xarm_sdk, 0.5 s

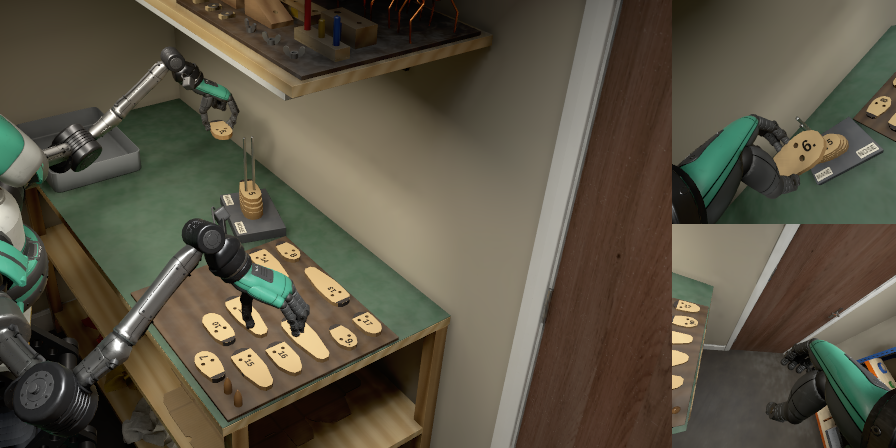R 523 -362 348, 1 0 -100, 98 -21 1, 61, tips 15 9 124, 21 85 126, 4 85 125, -12 86 122, -28 88 109. L 559 528 290, 3 0 -100, -100 -8 -3, 43, tips 15 -15 124, 24 -74 125, 6 -70 125, -10 -43 56, -22 -42 51. Base. Camera 329 -1376 1248, 24 80 -56, 96 -27 3
right.set_servo_cartesian([523.5, -362.3, 347.6, 179.4, -0.2, 77.7])
right.set_gripper_position(544)
right.move_thumb(15.1, 8.5, 124.4)
right.move_index(20.9, 84.7, 125.8)
right.move_middle(4.1, 85.1, 125.4)
right.move_ring(-12.4, 86.3, 121.7)
right.move_little(-27.5, 87.9, 109.1)
left.set_servo_cartesian([559.3, 527.7, 289.9, -178.5, 0.1, -85.7])
left.set_gripper_position(377)
left.move_thumb(14.7, -14.6, 124.3)
left.move_index(23.9, -74.2, 125.1)
left.move_middle(5.8, -70.2, 125.4)
left.move_ring(-9.7, -43.5, 55.5)
left.move_little(-22.0, -42.1, 50.8)
base.move(0.0, 0.0, 0.0)

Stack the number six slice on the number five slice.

right.set_servo_cartesian([523.4, -362.3, 347.7, 179.5, -0.2, 77.7])
right.set_gripper_position(550)
right.move_thumb(14.7, 7.8, 124.2)
right.move_index(20.9, 84.9, 125.8)
right.move_middle(4.1, 85.3, 125.4)
right.move_ring(-12.4, 86.1, 121.7)
right.move_little(-27.6, 88.2, 109.4)
left.set_servo_cartesian([586.0, 523.5, 287.8, -178.4, 0.2, -87.0])
left.set_gripper_position(248)
left.move_thumb(15.8, -32.8, 121.3)
left.move_index(22.8, -64.6, 123.4)
left.move_middle(5.6, -60.5, 122.4)
left.move_ring(-9.9, -42.8, 55.8)
left.move_little(-21.3, -41.2, 51.5)
base.move(0.0, 0.1, 0.0)
